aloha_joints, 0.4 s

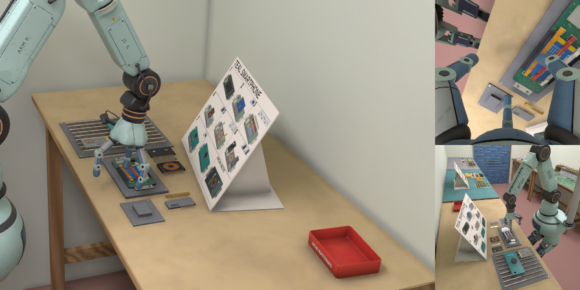R joints -9 18 124 0 40 9, 316 63 48, -19 0 -98, 98 0 -19, 110, tips 0 -63 147, 54 32 147, -55 32 147. Torso joints 240. Base. Camera -189 -1517 907, 40 82 -42, 91 -41 7
[-0.160, 0.309, 2.170, 0.008, 0.694, 0.156, 0.78, 0.000, -0.063, 0.147, 0.054, 0.032, 0.147, -0.055, 0.032, 0.147, 0.240, 0.000, 0.000, 0.000]

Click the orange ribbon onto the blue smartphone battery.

[-0.177, 0.307, 2.162, 0.008, 0.706, 0.174, 0.78, 0.000, -0.063, 0.147, 0.054, 0.032, 0.147, -0.055, 0.031, 0.147, 0.240, 0.000, 0.000, 0.000]
